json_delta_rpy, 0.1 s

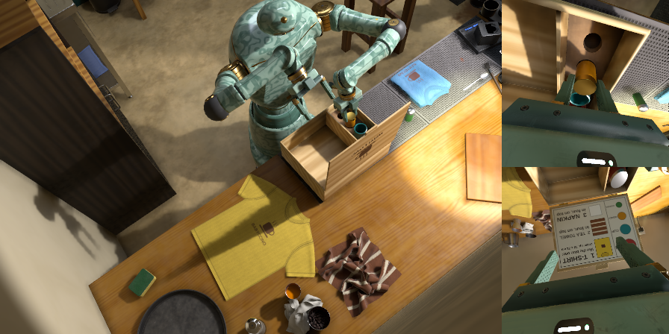R 500 -113 398, 74 9 -67, -11 99 1, 109. L 483 62 136, 22 0 -98, 1 100 0, 39. Base. Camera 1142 -649 1650, -43 15 -89, 58 80 -15

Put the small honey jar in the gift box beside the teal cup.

{"left": {"position": {"x": -0.3, "y": -0.1, "z": -2.6}, "grip": 0.31}}
